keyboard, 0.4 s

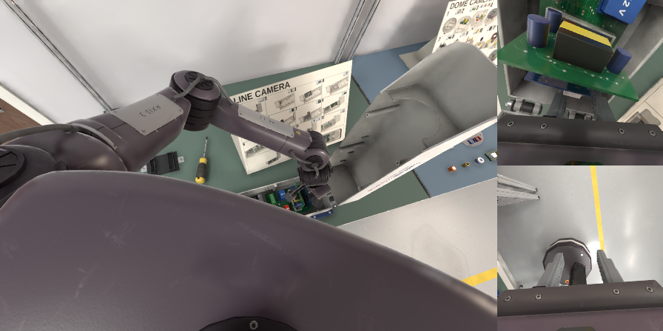R 523 554 -190, 0 100 0, 18 0 -98, 50. L 222 712 243, 27 95 16, -52 0 86, 35. Base. Head 20 66. Camera 1607, 0 91 41, 100 0 0

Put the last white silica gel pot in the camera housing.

L> a12 r69 s8 z5
